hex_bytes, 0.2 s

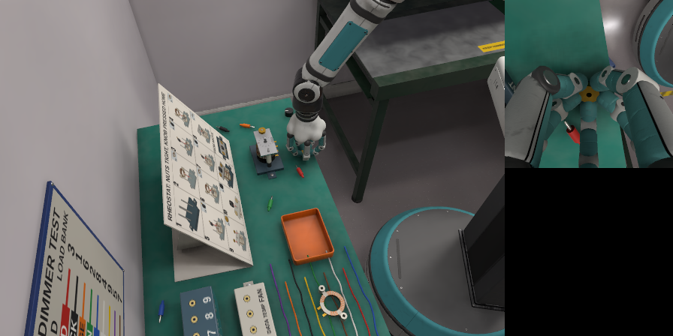R 91 870 741, 0 100 1, 58 1 -82, 15, tips 0 -16 146, 15 -5 146, 9 13 146, -9 11 146, -14 -6 146. Camera 884, -6 78 62, 100 7 0

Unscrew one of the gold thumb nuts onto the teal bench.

800800800800800800FEE7F376684D89D7D885E86A8A88747A18968687827BA84E
